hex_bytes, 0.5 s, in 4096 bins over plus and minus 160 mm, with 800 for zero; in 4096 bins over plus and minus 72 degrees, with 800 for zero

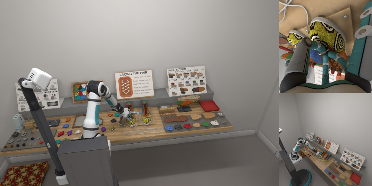R -151 1123 1375, 41 83 39, -32 -27 91, 13, tips 0 -14 133, 113 -37 129, 9 12 133, -8 12 133, -113 -37 129. Base. Camera 1203, -3 53 85, 100 5 0

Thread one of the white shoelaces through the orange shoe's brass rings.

7FF7FD816800800800FAB80084C7F98008008007D97CB8008257BE7FF800800800800800800
